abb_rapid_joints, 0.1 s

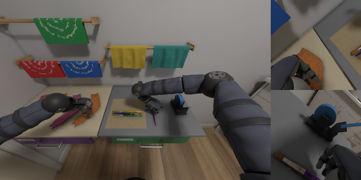R joints 98 13 -115 87 -93 103 -19, 525 -120 821, 0 0 -100, 2 -100 0, 14, tips 18 26 106, 18 67 108, 6 44 74, -10 40 66, -22 39 59. L joints 46 68 -45 132 51 -81 55, 467 271 878, 0 0 -100, -100 0 0, 7, tips 15 -31 124, 15 -63 126, 6 -43 74, -10 -40 66, -21 -39 59. Torso joints 593. Base. Head 0 39. Camera 136 0 1316, 78 0 -63, 0 -100 0
T_ROB_R: MoveAbsJ [98.0,12.9,-114.9,87.2,-92.8,102.5,-19.4], vmax, fine, tool0;
T_ROB_R: g_MoveTo 14.0;
T_ROB_R: Set_thumb [17.6,26.4,106.3];
T_ROB_R: Set_index [17.5,66.9,107.6];
T_ROB_R: Set_middle [6.5,43.9,73.7];
T_ROB_R: Set_ring [-9.7,40.4,65.9];
T_ROB_R: Set_little [-21.6,39.3,59.4];
T_ROB_L: MoveAbsJ [46.0,68.5,-44.8,131.6,50.5,-80.8,55.1], vmax, fine, tool0;
T_ROB_L: g_MoveTo 6.8;
T_ROB_L: Set_thumb [15.0,-31.2,124.3];
T_ROB_L: Set_index [15.2,-62.5,125.8];
T_ROB_L: Set_middle [5.8,-43.4,74.4];
T_ROB_L: Set_ring [-9.7,-40.0,65.8];
T_ROB_L: Set_little [-21.4,-38.9,59.4];
Set_torso [593.5];
Set_base [0.0,0.0,0.0];
Set_head [0.0,39.0];

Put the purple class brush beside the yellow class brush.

T_ROB_R: MoveAbsJ [97.7,12.7,-115.0,87.0,-93.0,102.3,-19.4], vmax, fine, tool0;
T_ROB_R: Set_thumb [17.5,26.4,106.3];
T_ROB_R: Set_middle [6.5,44.0,73.8];
T_ROB_R: Set_ring [-9.8,40.4,66.0];
T_ROB_R: Set_little [-21.4,39.3,59.4];
T_ROB_L: g_MoveTo 6.7;
T_ROB_L: Set_thumb [15.0,-30.5,124.2];
T_ROB_L: Set_index [15.0,-62.6,125.8];
T_ROB_L: Set_middle [5.7,-43.2,74.3];
T_ROB_L: Set_ring [-9.8,-40.2,65.4];
T_ROB_L: Set_little [-21.0,-39.2,59.5];
Set_base [-0.1,0.0,0.0];
